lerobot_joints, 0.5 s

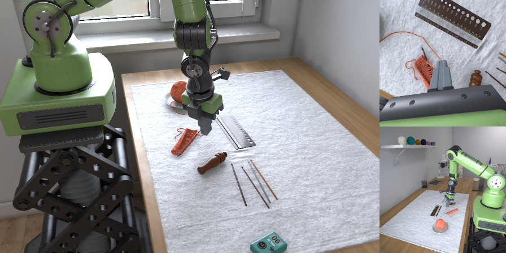R joints 8 55 -27 123 -35 -2 116, 367 -91 50, 18 16 -97, 66 -75 0, 0. Torso joints 222. Camera 133 -842 584, 20 81 -56, 97 -24 0
{"j1.pos": 8.5, "j2.pos": 55.3, "j3.pos": -27.0, "j4.pos": 123.1, "j5.pos": -34.7, "j6.pos": -1.8, "j7.pos": 115.8, "grip.pos": 0, "t1.pos": 222.2}

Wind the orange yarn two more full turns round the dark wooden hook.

{"j1.pos": 9.2, "j2.pos": 60.6, "j3.pos": -25.1, "j4.pos": 116.8, "j5.pos": -33.7, "j6.pos": -3.2, "j7.pos": 122.7, "grip.pos": 0, "t1.pos": 222.2}
